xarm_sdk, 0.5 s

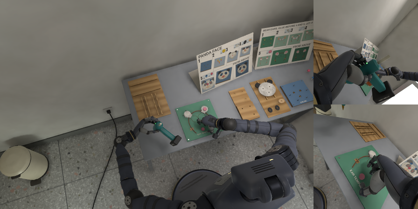R 422 -149 45, -4 13 -99, 95 31 1, 37, tips 15 11 112, 15 82 113, 6 44 74, -10 40 66, -21 39 60. L 532 129 209, -55 -82 -12, -81 57 -15, 35, tips 15 -24 124, 20 -74 125, 4 -75 125, -13 -75 122, -28 -71 109. Base. Camera 181 314 1440, 35 -19 -92, -50 -87 -1
right.set_servo_cartesian([422.2, -149.3, 44.9, 179.7, -8.0, 107.9])
right.set_gripper_position(328)
right.move_thumb(14.7, 10.9, 112.2)
right.move_index(14.6, 82.3, 113.2)
right.move_middle(6.4, 43.7, 73.8)
right.move_ring(-9.7, 40.0, 65.8)
right.move_little(-21.0, 38.8, 59.8)
left.set_servo_cartesian([531.6, 129.1, 209.1, -128.1, -79.2, -176.3])
left.set_gripper_position(312)
left.move_thumb(15.1, -24.2, 124.3)
left.move_index(20.0, -74.2, 125.5)
left.move_middle(3.7, -74.8, 125.5)
left.move_ring(-12.6, -74.8, 121.9)
left.move_little(-28.0, -71.1, 109.1)
base.move(0.0, 0.0, 0.0)

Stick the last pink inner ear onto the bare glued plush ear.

right.set_servo_cartesian([422.9, -151.0, 29.5, 179.7, -8.0, 107.9])
right.set_gripper_position(252)
right.move_thumb(15.7, 16.9, 106.2)
right.move_index(15.6, 77.3, 107.2)
right.move_middle(6.4, 43.7, 73.7)
right.move_ring(-9.8, 40.0, 65.6)
right.move_little(-20.8, 38.7, 59.9)
left.set_servo_cartesian([531.3, 129.0, 210.0, -127.4, -79.4, -176.9])
left.set_gripper_position(178)
left.move_thumb(20.0, -65.0, 106.3)
left.move_index(19.8, -49.1, 118.0)
left.move_middle(4.3, -65.8, 123.5)
left.move_ring(-12.2, -69.2, 121.0)
left.move_little(-27.3, -69.2, 108.9)
